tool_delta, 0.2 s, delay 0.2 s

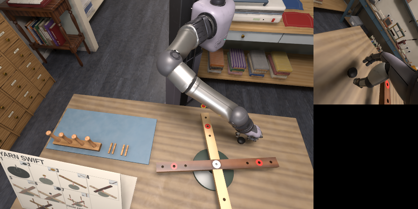R 351 690 293, 0 100 0, 99 0 -12, 50, tips 13 8 104, 20 71 106, 5 71 105, -8 34 55. Base. Camera 756, -4 83 56, 100 5 0

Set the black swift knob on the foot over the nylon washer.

R502500516500500518499t499500500i500500500m500500500r500500500 B500500500
